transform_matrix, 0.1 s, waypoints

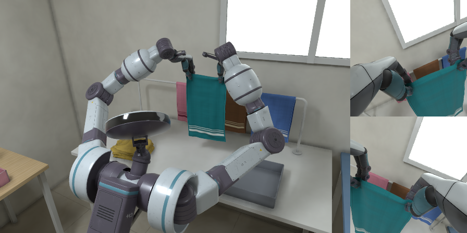R 803 -119 1337, 21 21 -96, 98 -1 21, 0, tips 21 49 153, 30 66 154, 6 65 154. L 804 67 1337, 20 -21 -96, -98 0 -21, 0, tips 22 -48 153, 30 -66 154, 6 -61 155. Base. Camera -555 -562 1816, 79 43 -44, 46 -89 -4
right matrix: -0.034 0.978 0.207 0.803 0.977 -0.011 0.212 -0.119 0.210 0.210 -0.955 1.337; gripper: 0.000; thumb: 0.021 0.049 0.153; index: 0.030 0.066 0.154; middle: 0.006 0.065 0.154
left matrix: -0.047 -0.978 0.203 0.804 -0.978 0.004 -0.208 0.067 0.202 -0.208 -0.957 1.337; gripper: 0.000; thumb: 0.022 -0.048 0.153; index: 0.030 -0.066 0.154; middle: 0.006 -0.061 0.155
base: 0.000 0.000 0.000

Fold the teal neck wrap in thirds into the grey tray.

right matrix: -0.037 0.976 0.215 0.803 0.977 -0.009 0.213 -0.119 0.210 0.218 -0.953 1.338; gripper: 0.001; thumb: 0.023 0.058 0.150; index: 0.030 0.060 0.153; middle: 0.006 0.063 0.153
left matrix: -0.042 -0.976 0.212 0.804 -0.978 -0.003 -0.210 0.067 0.206 -0.216 -0.954 1.337; thumb: 0.023 -0.057 0.150; index: 0.029 -0.062 0.152; middle: 0.007 -0.058 0.153
base: 0.000 -0.052 0.000
